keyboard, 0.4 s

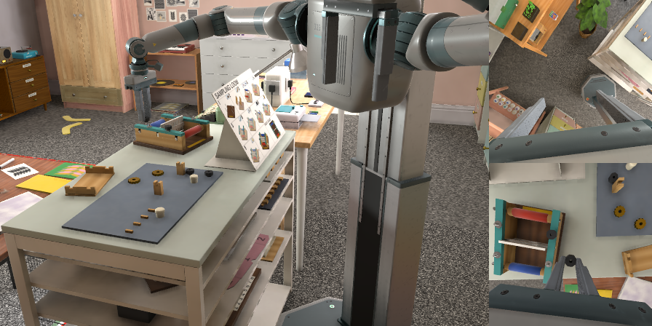R -393 544 1814, 1 100 1, -49 2 -87, 26. L 183 203 839, -1 100 0, -45 0 89, 128. Base. Camera 698, -1 38 92, 100 2 0

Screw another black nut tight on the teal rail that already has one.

R> a7 f25 w50 x26
